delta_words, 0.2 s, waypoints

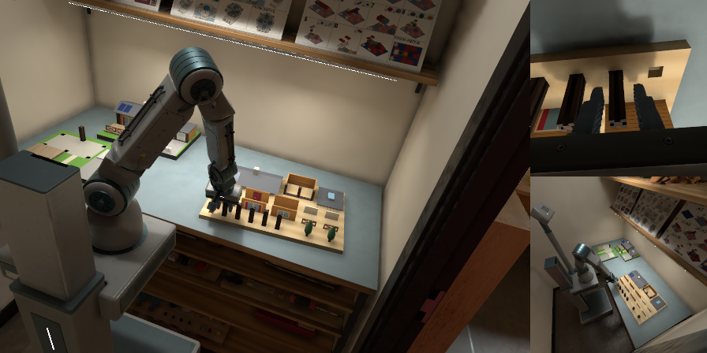R -21 798 982, 8 93 37, -98 0 20, 32. Base. Camera 854, 8 55 83, 99 -15 0

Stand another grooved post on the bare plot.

R right 0 close 32 B500500500
